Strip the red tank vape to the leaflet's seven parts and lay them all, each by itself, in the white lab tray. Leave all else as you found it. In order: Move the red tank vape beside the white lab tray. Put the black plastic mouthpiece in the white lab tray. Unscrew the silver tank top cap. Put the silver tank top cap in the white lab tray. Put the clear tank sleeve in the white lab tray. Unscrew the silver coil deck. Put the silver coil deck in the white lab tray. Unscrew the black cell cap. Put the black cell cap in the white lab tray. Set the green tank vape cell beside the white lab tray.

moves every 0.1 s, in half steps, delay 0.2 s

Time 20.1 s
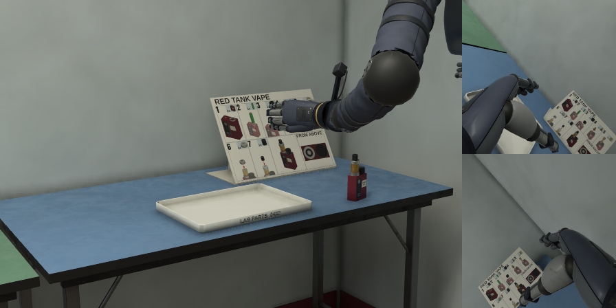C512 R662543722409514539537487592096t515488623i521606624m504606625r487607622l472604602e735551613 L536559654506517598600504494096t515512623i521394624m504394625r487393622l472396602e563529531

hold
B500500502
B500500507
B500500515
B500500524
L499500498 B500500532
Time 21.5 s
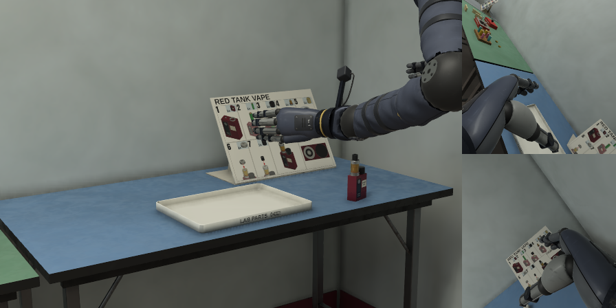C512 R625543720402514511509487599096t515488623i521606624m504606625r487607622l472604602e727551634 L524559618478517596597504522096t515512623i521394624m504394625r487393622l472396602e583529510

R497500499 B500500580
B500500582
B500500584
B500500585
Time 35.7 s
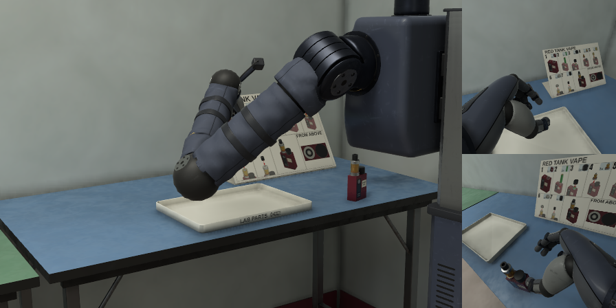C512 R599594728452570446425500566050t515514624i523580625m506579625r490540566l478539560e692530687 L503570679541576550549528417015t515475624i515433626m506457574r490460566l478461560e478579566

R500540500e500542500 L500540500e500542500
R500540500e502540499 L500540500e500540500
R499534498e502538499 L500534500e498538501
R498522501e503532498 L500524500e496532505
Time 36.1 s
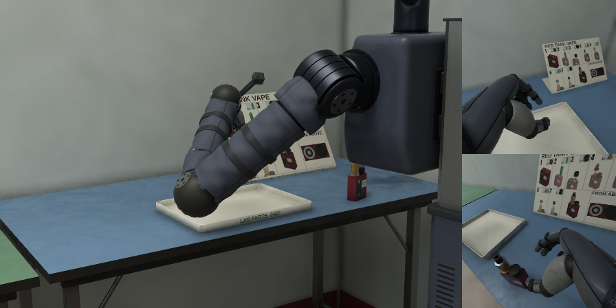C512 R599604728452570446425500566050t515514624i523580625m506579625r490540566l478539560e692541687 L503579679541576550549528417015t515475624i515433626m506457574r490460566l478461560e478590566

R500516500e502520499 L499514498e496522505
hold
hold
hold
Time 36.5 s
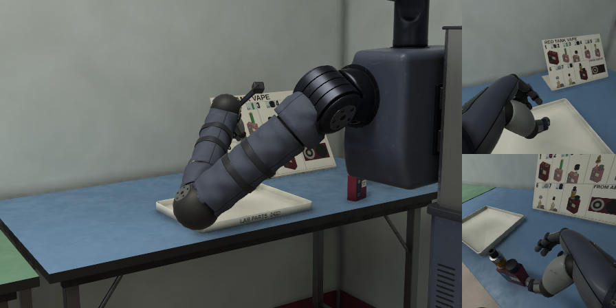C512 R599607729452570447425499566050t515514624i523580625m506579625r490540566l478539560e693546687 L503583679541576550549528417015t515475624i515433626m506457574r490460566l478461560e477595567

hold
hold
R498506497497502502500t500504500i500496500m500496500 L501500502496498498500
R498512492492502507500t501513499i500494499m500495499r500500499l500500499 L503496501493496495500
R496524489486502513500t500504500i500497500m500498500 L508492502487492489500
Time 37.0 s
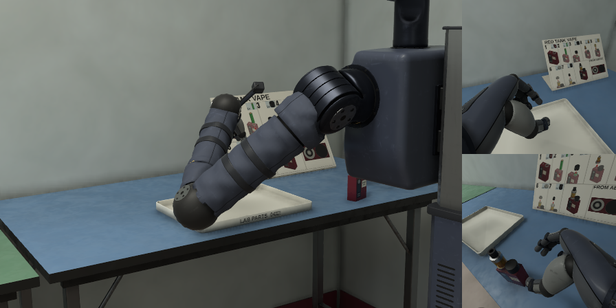C512 R599607729452569446425500567050t515514624i523580625m506579625r490540566l478539560e693546687 L503583679541576550549528417015t515475624i515433626m506457574r490460566l478461560e477594567

R492532486481502516500t501514498i500494499m500494499 L511490503481488483500
R490540483477502520500t500496501i500500501m500500501l501500500 L509488504480488482500
R488540479477502520500 L509488504480488482500
R483540471480500517500r500500501 L505490501483490487500
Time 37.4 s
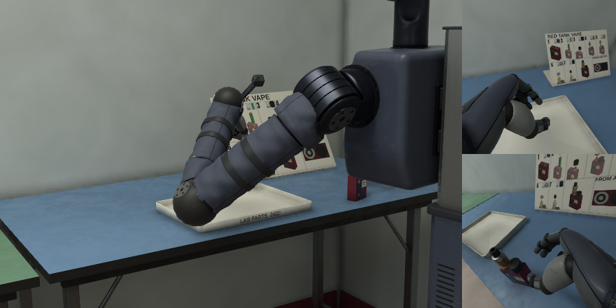C512 R598612726445558440426500568033t515525623i523573625m506573624r490540566l478539559e691551688 L504581679545578545556514419015t515475624i515433626m506457574r490460566l478461560e477593574

R476536467485500514500 L504494500488494491500
R473530465 L503498501
R472522468
R478516474
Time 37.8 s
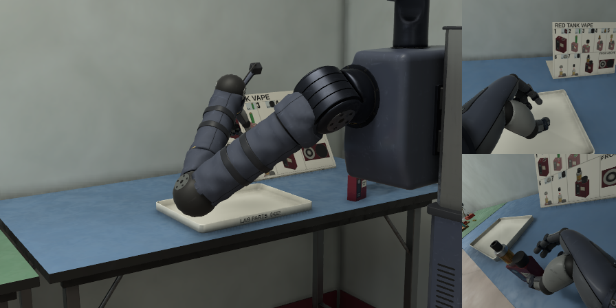C512 R594618720439544434427500568041t515519625i523575626m506575625r490540566l479539559e689558689 L506580679549578539562501421015t515475624i515433626m506457574r490460566l478461560e476591579

R483510482
R491506492
R498502497
hold
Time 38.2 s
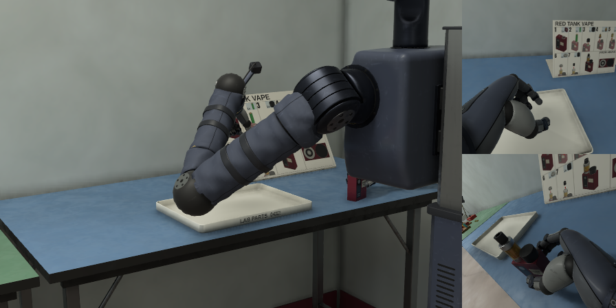C512 R589622715438543434427500568041t515519625i523575626m506575625r490540566l479539559e688560689 L506579679549578539562500421015t515475624i515433626m506457574r490460566l478461560e477591580

hold
Rt500506500i500494500m500496500
Rm500495500
Rt500506500i500493500
Rt500505500i500493500m500495500
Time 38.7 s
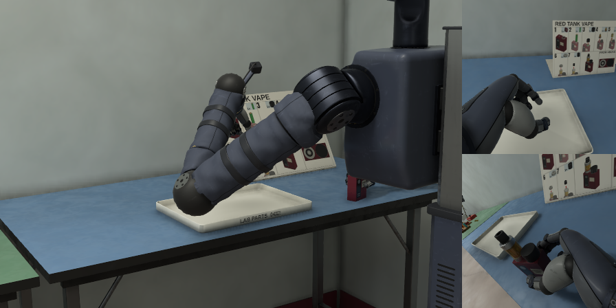C512 R589622714438543434427500568037t515521625i523572626m506573625r490540566l479539559e688561689 L506579679549578539562500421015t515475624i515433626m506457574r490460566l478461560e476591580

Rt500505500i500493500m500495500
Rt500505500i500498499m500495500
Rt500500499m500495500
Rt501512497i499491498m500496498r500500499l500500499
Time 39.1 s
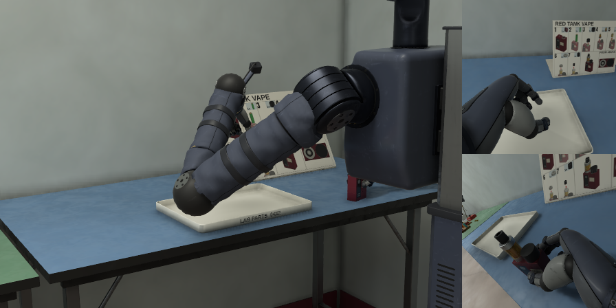C512 R589622715438543434427500568026t515525625i524566626m506567625r490540566l479539559e688561689 L506579679549578539562500421015t515475624i515433626m506457574r490460566l478461560e477591580

Rt502524492i498485496m500491496r500500497l500500498
Rt503533487i498481494m500487493l500500497
Rt503532488r500500497
R497498499r500500497l501501497
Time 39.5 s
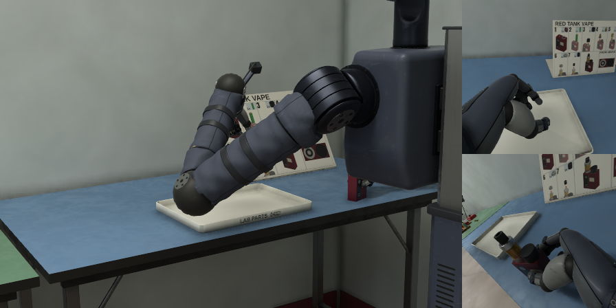C512 R589622715438543434427500568024t515526624i524565626m506566625r490540565l479539559e688561689 L506579679549578539562500421015t515475624i515433626m506457574r490460566l478461560e477591580

R492490498m499487495r500500497
R483478494r500500497l501501498
R468460489500502500500t505531488r500500497l500500498
R455450482
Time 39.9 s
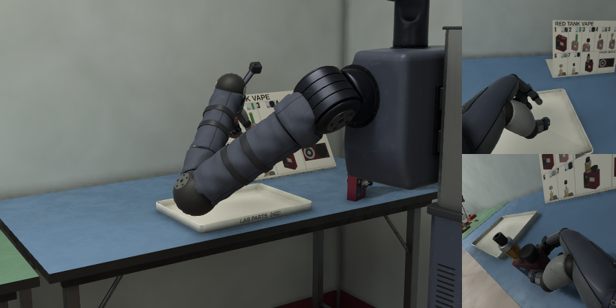C512 R588621714438543434427500568023t514527624i524564626m507566625r490540561l479540555e688560689 L506580679549578539562500421015t515475624i515433626m506457574r490460566l478461560e477591580

R436462473498508501500m499486494r500501497l500500498
R418480467498512501500
R409492463500516500500
R406494462501518502500t507531488r499501499l500501499
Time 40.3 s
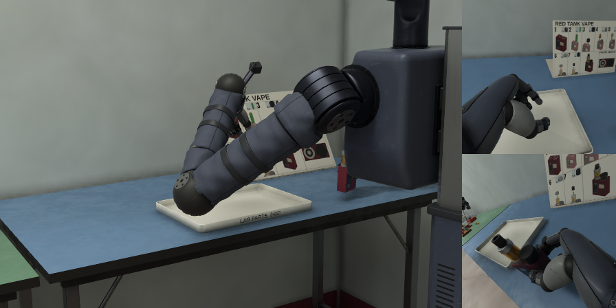C512 R579614711437543435429501570023t513527624i524564626m507566625r491540559l479540553e687559690 L506579679549578539562500421015t515475624i515433626m506457574r490460566l478461560e476591580

R408494461501518502500
R408494461500518500500
R406496462500518500500r500501499l500501499e433522536
R405498460500518500500
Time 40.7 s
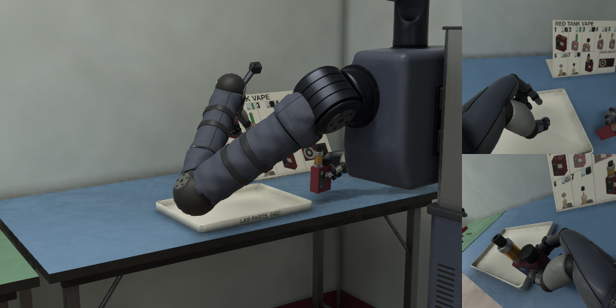C512 R556613702428542444439500579023t514527624i524564626m507566625r490542557l479541551e677566696 L506579679549578539562500421015t515475624i515433626m506457574r490460566l478461560e477591580

R409500458502516499500 L499500498
R410496460502516499500
R412496463500516500500
R418496467500516500500e414542508
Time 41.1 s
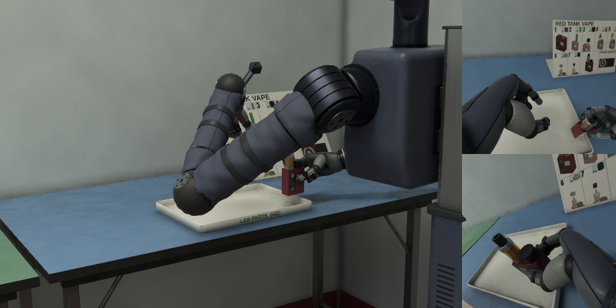C512 R538612696423542453448500585023t515527624i524564626m507566625r490542556l478542551e665572701 L506580679549578539562500421015t515475624i515433626m506457574r490460566l478461560e477591579

R439496475500512500500e433530504
R463496484500508500500e457518502
R484498493t507532488r500501500
hold
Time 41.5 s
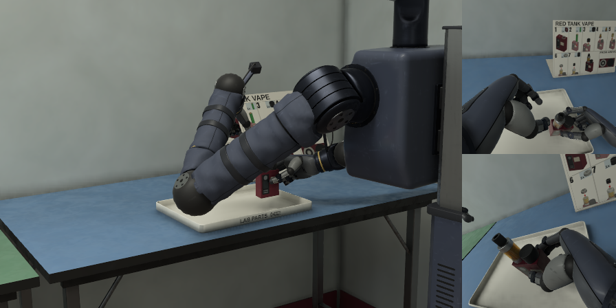C512 R520612689418543461458500591023t515527624i524564626m507566625r490542556l478542551e646581703 L506580679549578539562500421015t515475624i515433626m506457574r490460566l478461560e476591579

hold
hold
R502512499 L504510502
R502526499 L507524505
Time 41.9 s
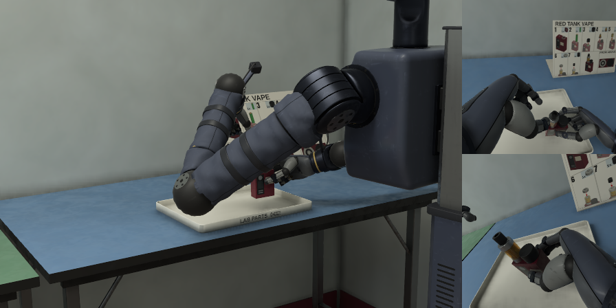C512 R519612688418543462459500591023t516527624i524564626m507565625r490543556l478542551e645582703 L506579679549578539562500421015t515475624i515433626m506457574r490460566l478461560e476591579

R500536500 L512540509
R500538500 L514550513
R502532499 L517556513
R502520499 L517556513
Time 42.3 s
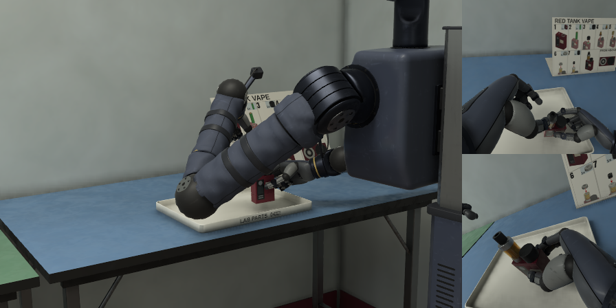C512 R519618688418542462458500591023t516527624i524564626m507565625r490543556l478542551e646586701 L508586681549578539562500421015t515475624i515433626m506457574r490460566l478461560e479595578

R500508500 L517548513500498500500
L516538512
L513526511
L511518507
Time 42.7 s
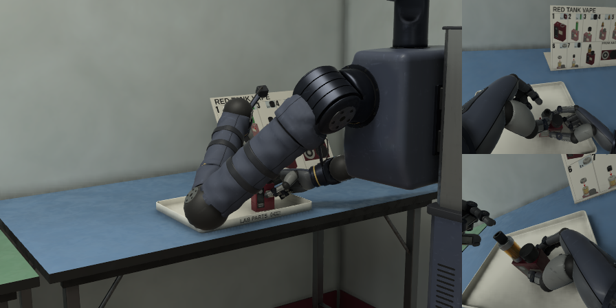C512 R519621688418542462459500591023t516527624i524564626m507565625r490543556l478542551e646588699 L511597684549578539562500422015t515475624i515433626m506457574r490460566l478461560e484600577

hold
L503502501
hold
L500500500
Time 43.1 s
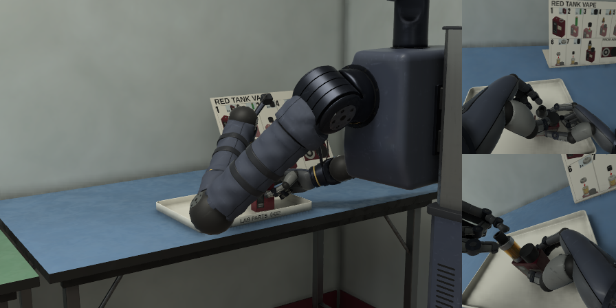C512 R519622688418542462459500591023t516527624i524564626m507565625r490543556l478542551e646588699 L513600685549578539562500422015t515475624i515433626m506457574r490460566l478461560e485601578

Lt500496500i500505500
Lt500495500i500506500
L499500498t500495500i500506500
Lt500496500i501506500
Lt500496500i501506500
